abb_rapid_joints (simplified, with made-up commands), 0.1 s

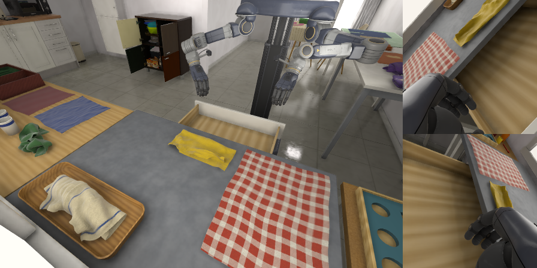R joints 54 74 -77 70 95 -69 -44, 572 -265 905, 0 1 -100, 59 81 1, 44, tips 15 18 125, 21 76 125, 4 76 126, -12 77 121, -27 79 109. L joints 45 85 -94 107 55 -63 54, 506 118 914, 0 0 -100, -96 26 0, 30, tips 15 -24 125, 21 -69 126, 4 -69 125, -12 -70 122, -27 -72 109. Torso joints 536. Base. Camera 1401 130 1364, -69 -33 -64, -44 90 1
T_ROB_R: MoveAbsJ [53.9,74.0,-76.7,70.5,95.4,-68.6,-43.8], v10, fine, tool0;
T_ROB_R: g_MoveTo 43.9;
T_ROB_R: Set_thumb [14.9,17.5,124.7];
T_ROB_R: Set_index [21.4,76.4,125.2];
T_ROB_R: Set_middle [4.4,76.5,125.6];
T_ROB_R: Set_ring [-12.5,77.1,121.5];
T_ROB_R: Set_little [-27.3,78.8,109.4];
T_ROB_L: MoveAbsJ [45.2,85.2,-94.3,106.6,54.8,-63.3,54.3], v10, fine, tool0;
T_ROB_L: g_MoveTo 30.0;
T_ROB_L: Set_thumb [15.2,-24.2,124.6];
T_ROB_L: Set_index [20.6,-69.3,125.7];
T_ROB_L: Set_middle [3.9,-69.0,125.4];
T_ROB_L: Set_ring [-12.1,-69.7,121.9];
T_ROB_L: Set_little [-27.3,-72.1,108.9];
Set_torso [536.4];
Set_base [0.0,0.0,0.0];

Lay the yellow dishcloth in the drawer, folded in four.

T_ROB_R: MoveAbsJ [53.6,74.0,-76.7,70.1,95.4,-68.6,-43.9], v200, fine, tool0;
T_ROB_R: g_MoveTo 43.5;
T_ROB_R: Set_thumb [15.1,17.7,124.6];
T_ROB_R: Set_index [21.3,76.0,125.2];
T_ROB_R: Set_middle [4.4,76.4,125.6];
T_ROB_R: Set_ring [-12.4,77.1,121.4];
T_ROB_L: MoveAbsJ [45.1,85.1,-94.4,106.3,54.9,-63.1,54.1], v150, fine, tool0;
T_ROB_L: g_MoveTo 30.4;
T_ROB_L: Set_middle [3.8,-69.8,125.7];
T_ROB_L: Set_ring [-12.0,-69.7,121.9];
Set_base [29.2,8.6,-0.1];
